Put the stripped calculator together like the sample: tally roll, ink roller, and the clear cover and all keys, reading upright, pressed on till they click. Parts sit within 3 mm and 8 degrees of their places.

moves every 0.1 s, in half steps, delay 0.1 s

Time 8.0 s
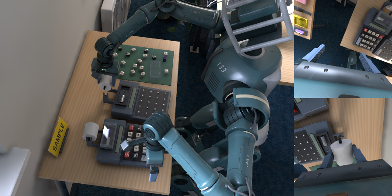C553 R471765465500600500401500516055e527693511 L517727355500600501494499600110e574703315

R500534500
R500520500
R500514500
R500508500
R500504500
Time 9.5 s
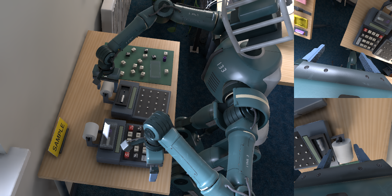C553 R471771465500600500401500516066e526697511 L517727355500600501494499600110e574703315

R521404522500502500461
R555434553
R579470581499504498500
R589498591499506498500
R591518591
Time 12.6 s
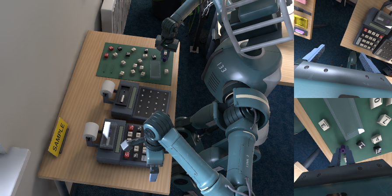C553 R539788533500600501404500528016e590708581 L517727355500600501494499600110e574703315

R500498500
R500492500500500500490
R498476501
R490458503
R454448509500498500500
R419448519
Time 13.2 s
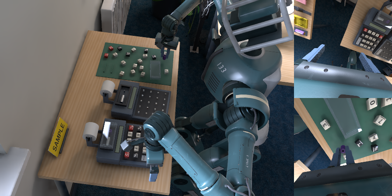C553 R538783533500600500404500528015e591707582 L517727355500600501494499600110e573703315

R394456522499498498500
R384466519500498500500
R378474514501498502500e409474466
R377478510501496502500e409476459
R377480503501496502500e407482450
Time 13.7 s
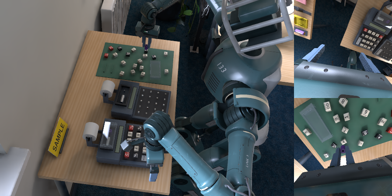C553 R510772538501600500403501526015e573701576 L517727355500600501494499600110e573703315

R377482490501496502500
R381484472
R391488452501496502500
R413488425
R440488400500496503500
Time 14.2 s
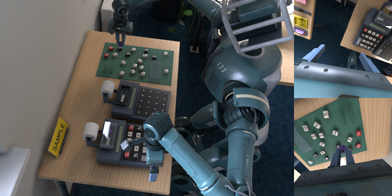C553 R479767533501600500403501522015e547699559 L517727355500600501494499600110e574703315

R472492383
R500494377501498502500
R523496378501496502500e479482458
R535496381
R545500384499498498500
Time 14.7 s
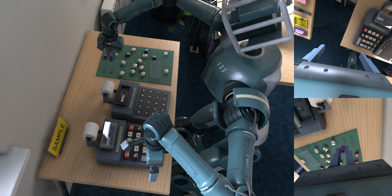C553 R473765502500600501402499519015e535698542 L517727355500600501494499600110e574703315

R552504386499498498500
R555508393500496500500
R552512403
R540518427
R526520455497500500500
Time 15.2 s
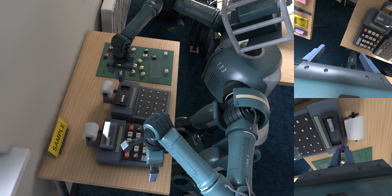C553 R486766473500600501401499517015e530696531 L517727355500600501494499600110e574703315

R513514480
hold
hold
hold
R500508503500498500500
R500516503
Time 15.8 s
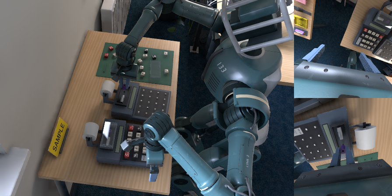C553 R490769467500600500401500517015e529697528 L517727355500600501494499600110e574703315

R500518503
R501518502
R500520500
R500522500
R500520500
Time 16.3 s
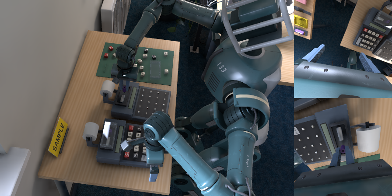C553 R490774467500600500401500516015e529700528 L517727355500600501494499600110e574703315

R500516500
R500508500
hold
hold
R500504500500500500510
hold
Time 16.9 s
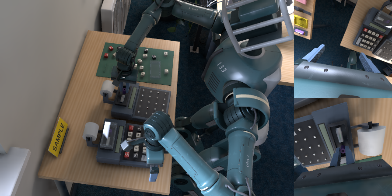C553 R490777467500600500401500516015e529701528 L517727355500600501494499600110e574703315

hold
hold
R500484500
R501460502
R517448522500498500537
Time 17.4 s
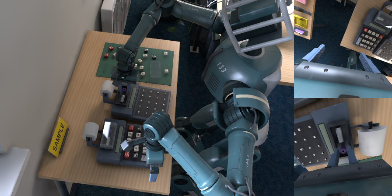C553 R490776467500600500401500516025e529701528 L517727355500600501494499600110e574703315

R545454556500494500500e531460564
R568472587502492499500
R580498600500490497500
R584520605499490498500
R585530606500490500500
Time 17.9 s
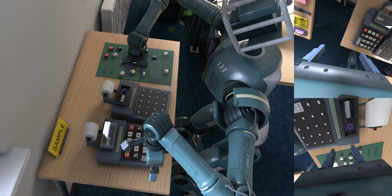C553 R503767483500600500401500510053e539694547 L517727355500600501494499600110e574703315

R584536605502490499500
R580542600500490497500
R567546579500492497500e579522561
R544546552502494499500e547514532
R522534526502496499500e521512514
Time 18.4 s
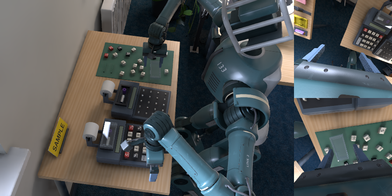C553 R524777509500600499400500502062e562699570 L517727356500600501494499600110e574703315

R508516511
R502504503
hold
hold
R497514500
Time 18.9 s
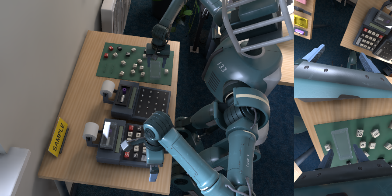C553 R527782513500600500400500500062e565701572 L517727355500600501494499600110e574703315

R497526500500502500500
R500532500
R502530499
R502524499
R500514500500500500481
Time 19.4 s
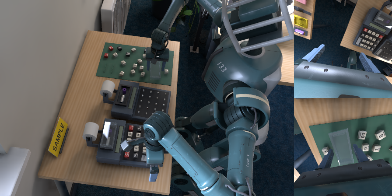C553 R527789513500600500400500501062e563704571 L517727355500600501494499600110e574703315

R500506500
R500502500
hold
hold
R500498500
R500492500500500500490
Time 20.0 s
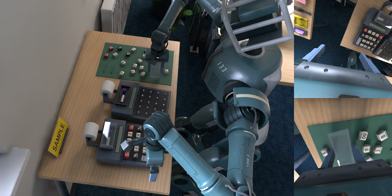C553 R526790513500600500400500501051e562704571 L517727355500600501494499600110e574703315

R498476497
R492460489500502500500
R472446466500504500500
R455442441500506500500e446468458
R442446423500506500500e429466439
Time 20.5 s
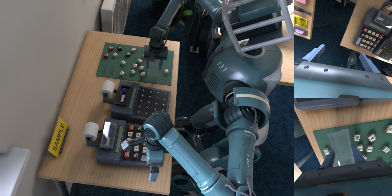C553 R523780508500600500400500503051e560701570 L517727356500600501494499600110e574703315

R435456414500508500500
R431464409501508502500
R432472406500508503500
R431474405498510501500
R430476407498510501500
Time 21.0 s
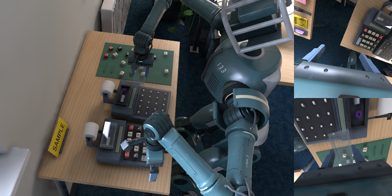C553 R505770484500600500401500510051e541695550 L517727355500600501494499600110e573704315

R433484411500508500500
R437494417501506502500e461502409
R454510439
R474520465500502503500
R488518487
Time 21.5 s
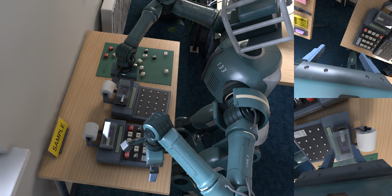C553 R490768463501600501401500516051e529696526 L517727355500600501494499600110e573703315

R496506498
hold
hold
hold
hold
R500520503504500499500
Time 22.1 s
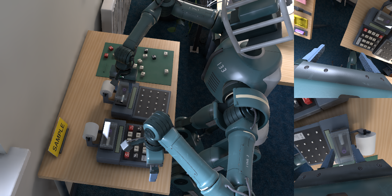C553 R489770462500600500401500517051e528698524 L517727355500600501494499600110e574703315

R502538506509500498500
R501534504
R500518500503500500500
R501514502
R500516500
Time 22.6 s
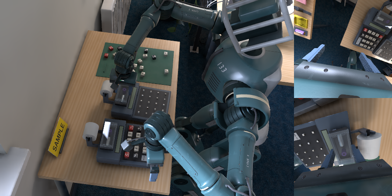C553 R489775463500600504401499517051e527700522 L517726356500600501494499600110e574703315

R500516497
R500514493
R500516493499500498500
R499518496494500499500
R500522500491500502500
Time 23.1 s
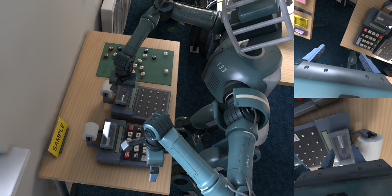C553 R489776462501600504401501517051e527701520 L517727355500600501494499600110e574703315

R500528503494500502500
R500538503
R500544503
R500546503
R500542503
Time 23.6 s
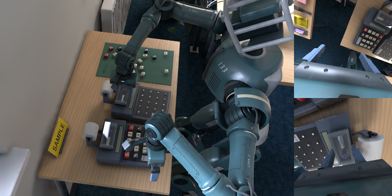C553 R489777462499600500401499517052e527702523 L518726355499600501494499600110e574703315

R501524504
R501508504
R501504504
hold
hold
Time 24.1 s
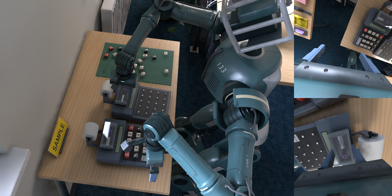C553 R489777462499600500401500516051e527702524 L517727355500600501494499600110e574703315

R500502503
hold
R500500503
R498498504
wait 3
R500488503
R500478503
R500466503
R500464503
